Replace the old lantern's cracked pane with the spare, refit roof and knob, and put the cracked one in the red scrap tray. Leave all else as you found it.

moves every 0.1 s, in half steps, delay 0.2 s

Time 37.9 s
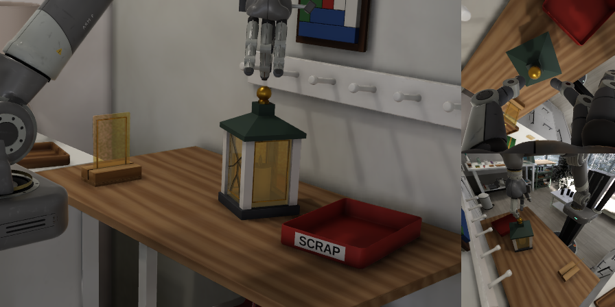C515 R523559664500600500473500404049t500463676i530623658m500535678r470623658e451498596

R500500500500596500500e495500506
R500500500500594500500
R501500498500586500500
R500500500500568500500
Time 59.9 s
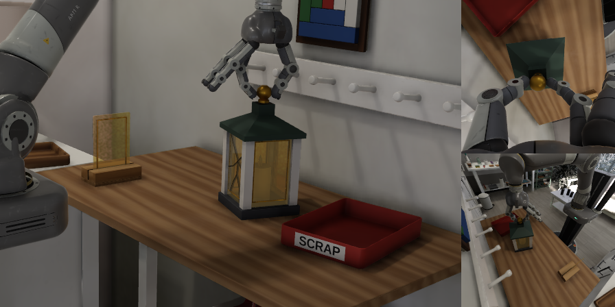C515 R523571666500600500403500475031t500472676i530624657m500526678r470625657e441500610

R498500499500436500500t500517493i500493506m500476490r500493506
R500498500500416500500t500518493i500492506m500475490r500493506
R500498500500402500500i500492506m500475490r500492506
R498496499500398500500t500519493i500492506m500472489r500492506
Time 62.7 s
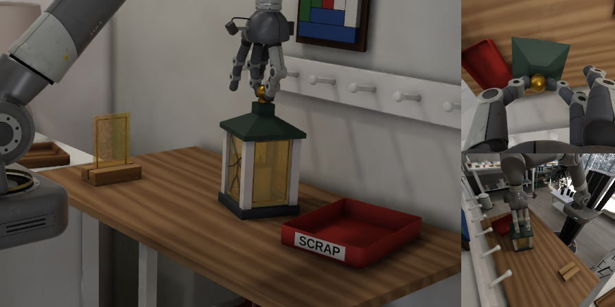C515 R523571666500600500440500580027t500473675i530594677m500524677r470595676e458500591

R498494499498404499500
R498492499500404500500
R498492499500412500500
R497492500500428500500
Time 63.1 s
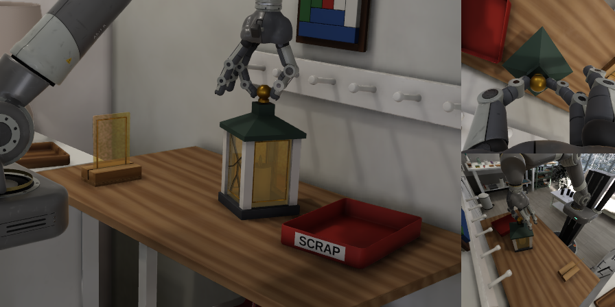C515 R523571666500600500400500509027t500473675i530594677m500524677r470595676e460501589

R498492499500458500500
hold
hold
hold
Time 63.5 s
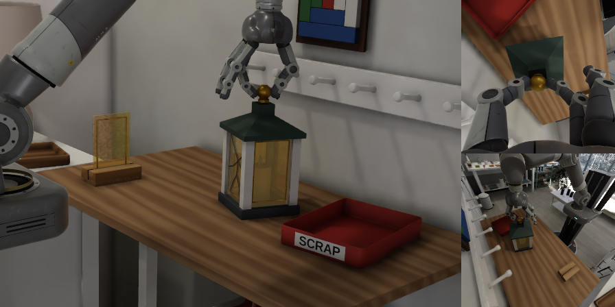C515 R523571666500600500402500482027t500473675i530594677m500524677r470595676e461502589

R497494500500506500500t500510497m500486495
R497496500500512500500t500499500m500499500
R498498499501516498500t500499500m500501500
R498498499501522498500t500498500m500502500
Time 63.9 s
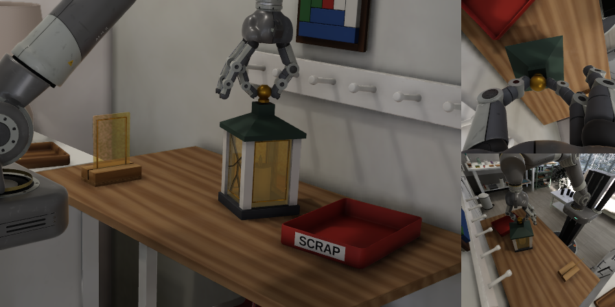C515 R522571666500600500401500488030t500472676i530594677m500525678r470595676e461502589

R500498500500542500500t500498500m500503500e502502501
R500500500500564500500
R501502498500582500500
R498500499500592500500t500499500i500510495m500501500r500510495
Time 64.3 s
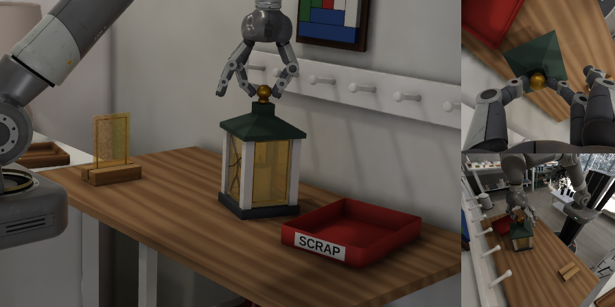C515 R522571666500600500404500527035t500469676i530594677m500528678r470595676e460501589

R500500500500596500500t500499500i500517491m500501500r500518490
R500500500500598500500t500499500i500522486m500502500r500520488
R500500500500598500500t500499500i500516489r500517489
R498500499500598500500i500512491r500512491
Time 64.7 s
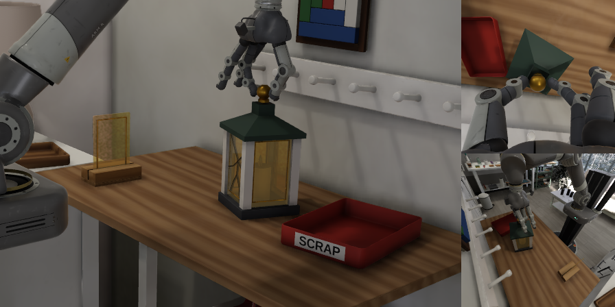C515 R522571666500600500448500586038t500469676i530613666m500529678r470613666e458500591

R498500499500596500500t500499500i500508494r500507494
R501500498500596500500i500506496r500503497
R500498500500598500500r500503497
R500498500500598500500i500501499r500503497
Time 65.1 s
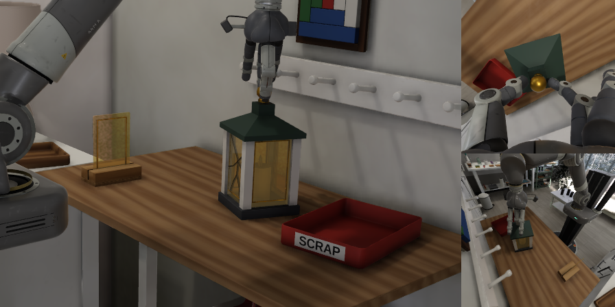C515 R522571666500600500512500599039t500468676i530624658m500530678r470619662e455500594

R500500500501598498500e492498504
R500500500501598498500r500503497
R500500500500596500500i500502498r500503497
R500500500500596500500i500503497
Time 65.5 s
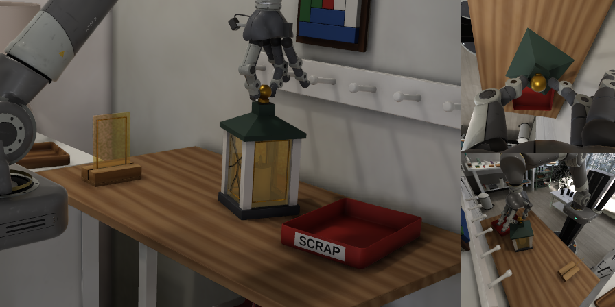C515 R523571666500600500583500555039t500468676i530622659m500530678r470617664e453499596

R500500500500598500500
R500498500501598498500
R500500500501598498500r500506495
R497500500500596500500
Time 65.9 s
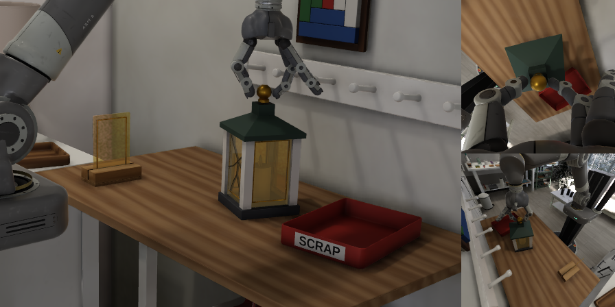C515 R523571666500600500600500492039t500468676i530622659m500530678r470615665e450499598

R500500500500596500500
R501500498500598500500r500505496
R500500500500598500500r500505496
R500500500501598498500r500505496
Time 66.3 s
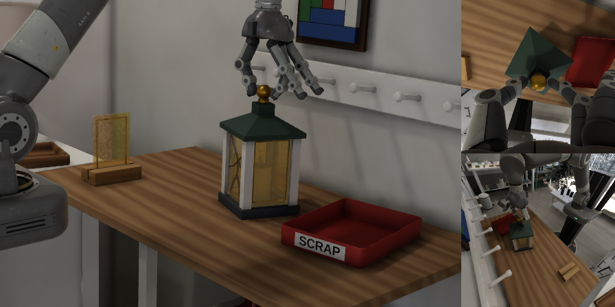C515 R522571666500600499559500420039t500468676i530622659m500530678r470620662e448499601

R500500500501600498500r500504496
R500500500500602500500e493500509
R500500500500602500500
R500500500500602500500
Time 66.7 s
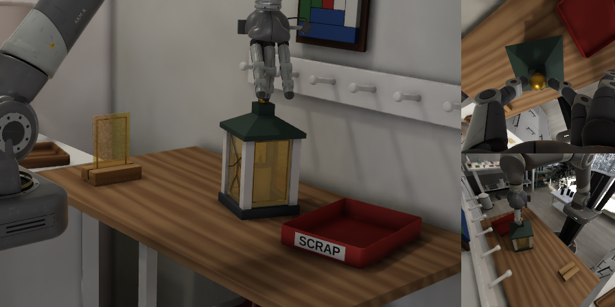C515 R522571666500600500485500401039t500468676i530622659m500530678r470624658e446499604

R497500500500602500500
R500500500500604500500
R503500500500600500500
R500500500500588500500
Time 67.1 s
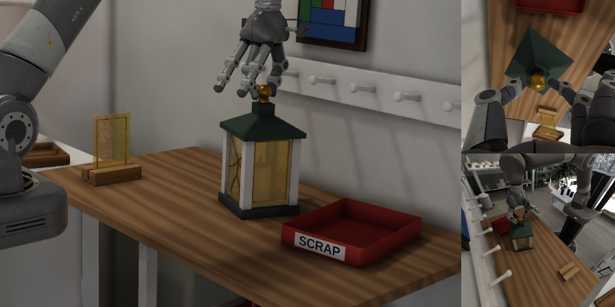C515 R522571666500600500419500442039t500468676i530622659m500530678r470624657e443500607

R498500499498572499500
R500500500498542499500
R500500500500514500500
hold
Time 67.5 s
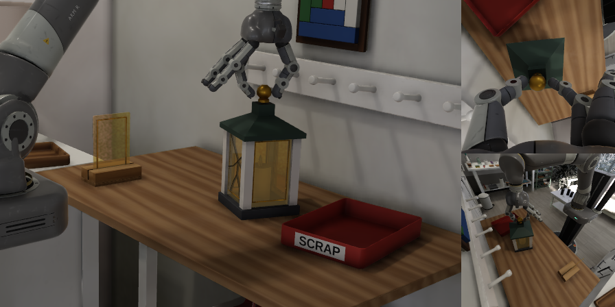C515 R522571666500600499401500483039t500468676i530622659m500530678r470624657e441500610

hold
R500500500500492500500t500504500i500502498m500497500
R500500500500486500500t500505500m500496500
R500498500500484500500t500505500m500496500
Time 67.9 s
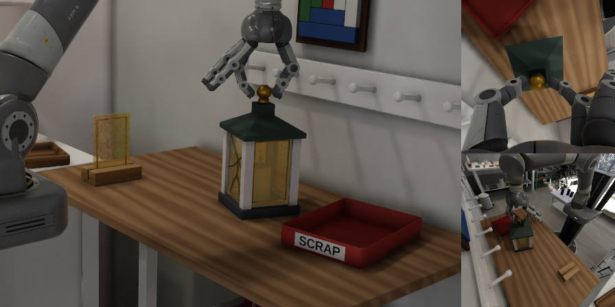C515 R522571666500600500402500481038t500468676i530622659m500530678r470624657e441500610

R500498500500480500500t500501500i500503497m500496500
R500500500500458500500t500503499i500503497m500497499
R500500500500434500500t500512496i500500499m500484495r500495504
R500500500500416500500t500521492i500497502m500472488r500493506
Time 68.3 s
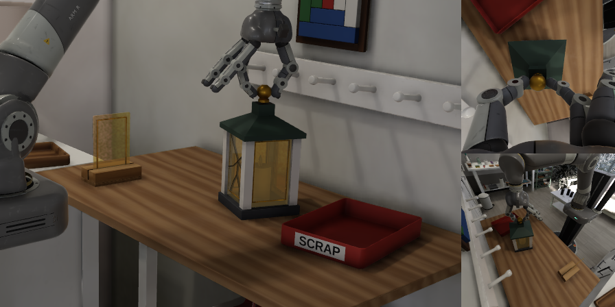C515 R522571666500600500408500461031t500471676i530621660m500525678r470624657e442500609

R500498500500404500500t500524491i500494504m500467485r500492506
R498498499500398500500t500522492i500495504m500469486r500492506
R498498499500398500500t500522492i500497502m500468486r500492506e516496480
R498498499500398500500t500521492i500499501m500469487r500492505
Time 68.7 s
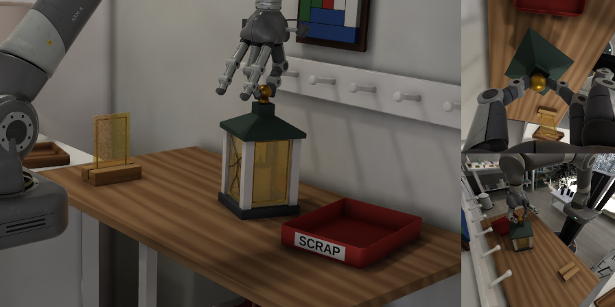C515 R523571666501600500457500410027t500474675i530611668m500523677r470616664e444499606

R498498499499398502500i500498501m500470488r500492505
R498498499499398502500t500520493i500497502m500471488r500492505
R500498500500398500500t500519493i500497502m500472488r500492505
R498498499502400501500i500496502m500473489r500492504
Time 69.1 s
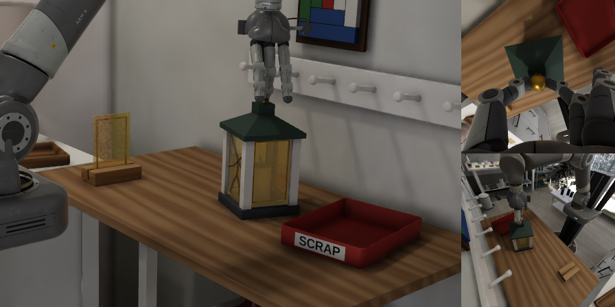C515 R523571666500600499543499410027t500474675i530608670m500524677r470605671e447499602

R498498499500402500500t500518494i500498501m500474490r500491504
R500498500500402500500t500517494i500498501r500493503
R498498499499402502500i500496502
R498498499499402502500
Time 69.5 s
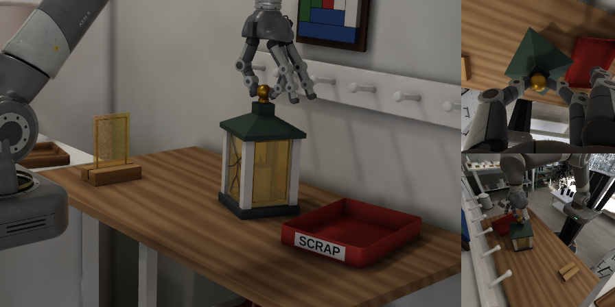C515 R523571666501600500590499457027t500474675i530605672m500524677r470596675e449499599

R498498499502402501500t500516494m500475490
R498498499502404501500i500497502
R497498500499404502500i500497501
R497498500499402502500
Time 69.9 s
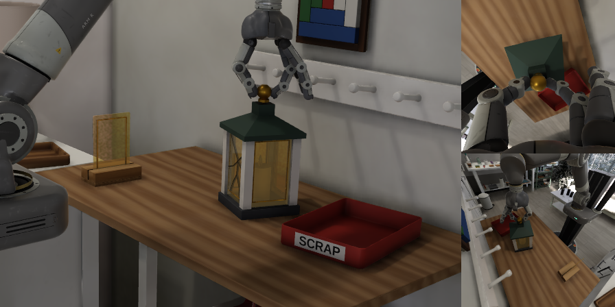C515 R523571666501600500592500539027t500474675i530600674m500524677r470595676e451499597

R497498500500402500500
R498498499500402500500i500497501e517502485
R497498500499402502500
R497498500499402502500
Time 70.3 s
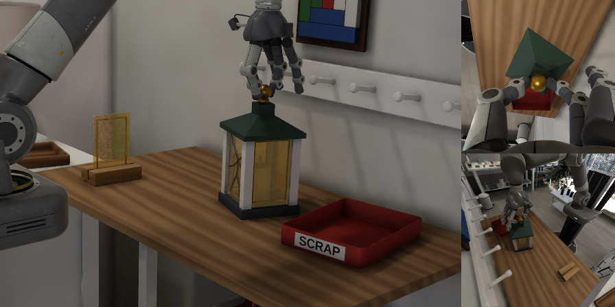C515 R523571666501600500548500588027t500474675i530598675m500524677r470595676e454499594

R497498500500404500500
R498498499500402500500
R497496500499402502500
R497496500497402500500
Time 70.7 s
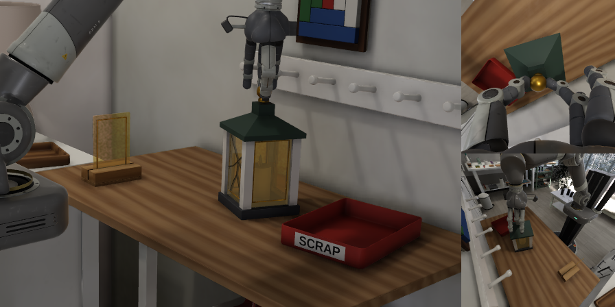C515 R523571666500600500464500593027t500474675i530596676m500524677r470595676e457500592

R497496500498404499500
R498496499500404500500
R498494499500402500500
R498494499500404500500
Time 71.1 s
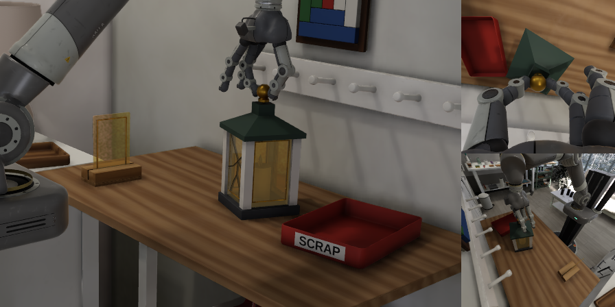C515 R523571666500600500415500552027t500473675i530596676m500524677r470595676e459501590

R498494499498414499500
R498494499498428499500
R498494499500458500500
R498494499500486500500
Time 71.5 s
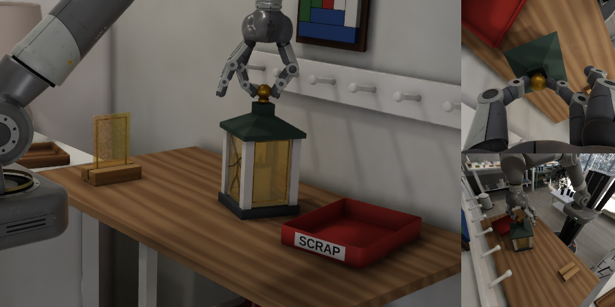C515 R523571666500600499401500488027t500473675i530596676m500524677r470595676e461502589

hold
hold
R498496499500508500500t500513496m500481493
R498498499500514500500t500504499m500493498
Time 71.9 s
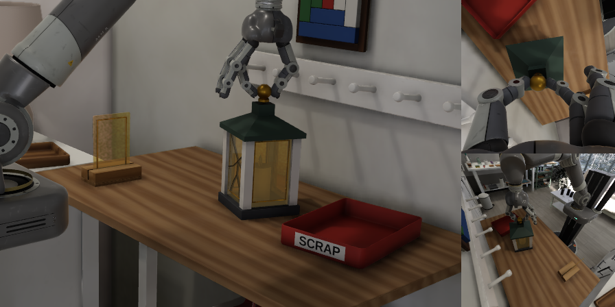C515 R523571666500600499401500483027t500473675i530596676m500524677r470595676e461502589

R498498499501516498500t500499500m500501500
R498498499501520498500t500498500m500502500
R498498499500540500500t500497500m500503500e501500498
R500500500500564500500m500503500
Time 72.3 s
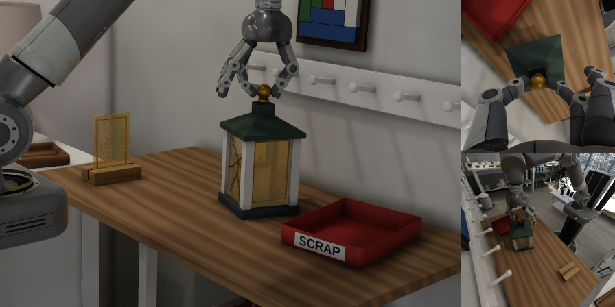C515 R522571666500600500400500495031t500471676i530596676m500525678r470595676e460501589

R501502498500584500500i500502499r500502499
R498500499500594500500i500507497m500502500r500507497
R499498502500596500500t500499500i500516491m500502500r500518490
R500500500500596500500i500517490r500520488
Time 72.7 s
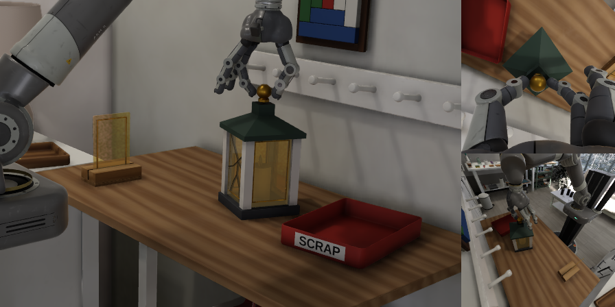C515 R522571666500600500415500553036t500469676i530598675m500528678r470597675e459501590

R500500500500598500500t500499500i500516489r500518488
R500500500500598500500t500499500i500513490r500512491
R500500500501598498500i500510492r500508494
R501500498501598498500r500505496
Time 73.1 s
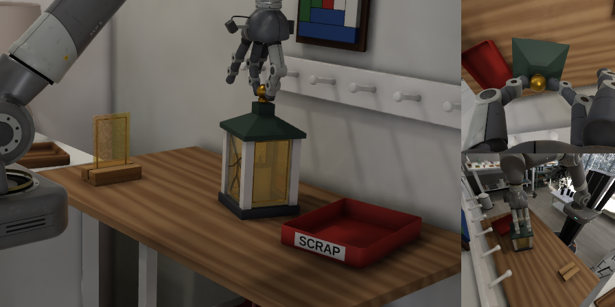C515 R522571666500600500475500597038t500468676i530618662m500530678r470619661e457500593

R498498499500596500500
R500498500500596500500i500502499r500501499
R500500500500596500500r500501499
R500500500500598500500e493500505
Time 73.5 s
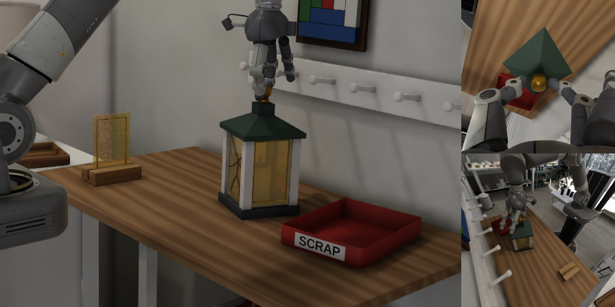C515 R522571666500600499556500583039t500468676i530625657m500530678r470624657e454499595

R500500500500598500500
R500500500500598500500
R499500502501596498500
R498500499501596498500
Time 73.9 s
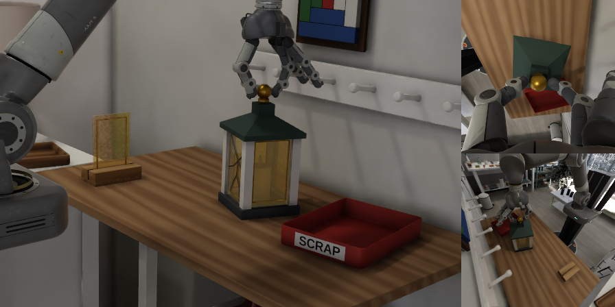C515 R522571666500600499595500530039t500468676i530625657m500530678r470624657e452499597

R500500497500598500500
R500500500500598500500
R502500501500596500500
R500500500500596500500
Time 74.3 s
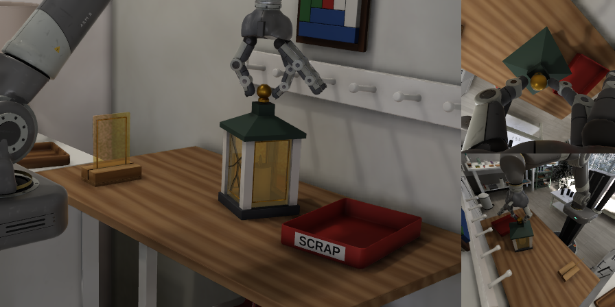C515 R522571666500600500590500456039t500468676i530625657m500530678r470624657e449499600

R500500500501598498500
R500500500501600498500
R500498500500600500500
R500500500500602500500
